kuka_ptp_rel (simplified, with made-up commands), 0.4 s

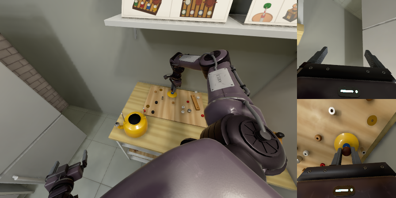R joints 97 55 -133 48 -64 27 -163, 509 -580 69, 0 0 -100, 95 -32 0, 25. L joints -42 10 -3 132 0 -28 0, 427 203 85, 88 -9 -47, 16 98 9, 110. Torso joints 800. Base. Head -35 48. Camera 119 -47 649, 55 -38 -74, -57 -82 0

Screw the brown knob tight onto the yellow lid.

R: PTP_REL {A1 -1.49, A2 -0.50, A3 0.24, A4 -0.71, A5 1.13, A6 0.26, A7 0.46}
R: GRIP(0.0)
L: PTP_REL {A1 0.01, A2 0.02, A3 0.04, A4 -0.02, A5 -0.04, A6 0.01, A7 0.06}
